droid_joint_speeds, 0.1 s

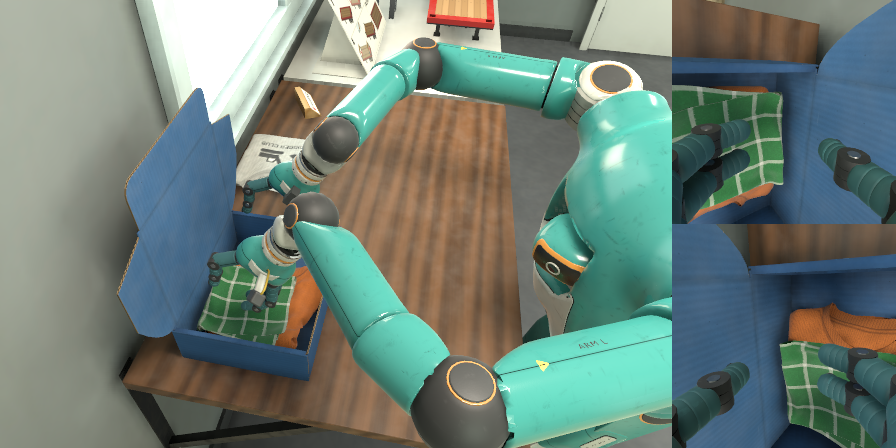R joints 99 43 -71 89 56 -80 -105, 646 -78 167, 57 -5 -82, -82 7 -57, 47, tips 0 -33 145, 12 32 147, -12 31 146. L joints 102 49 -76 88 -117 68 62, 664 93 167, 57 -7 -82, 81 -8 58, 47, tips 0 33 146, 12 -31 147, -12 -32 147. Torso joints 446. Base. Camera 465 564 825, 5 -69 -72, -100 -8 1

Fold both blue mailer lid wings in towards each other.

[-0.04, 0.21, 0.02, 0.35, -0.03, -0.08, 0.11, 0.61, 0.000, 0.000, 0.000, 0.000, 0.000, 0.000, 0.000, 0.013, 0.000, 0.01, 0.13, 0.02, 0.26, -0.06, 0.06, 0.14, 0.61, 0.000, 0.000, 0.000, 0.000, 0.000, 0.000, 0.000, 0.000, 0.000, 0.000, 0.000, 0.000, 0.00]
